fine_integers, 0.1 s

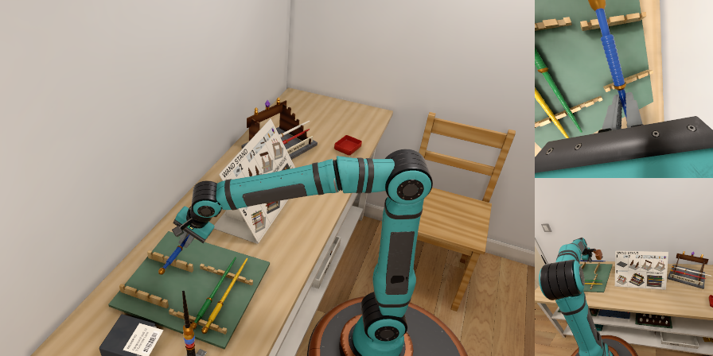R 679 243 925, 41 2 -91, 91 6 41, 9. Camera -17 1121 2004, 34 -72 -60, -90 -44 2
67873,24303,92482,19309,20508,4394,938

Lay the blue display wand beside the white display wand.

71147,19602,96235,19452,20211,4388,38
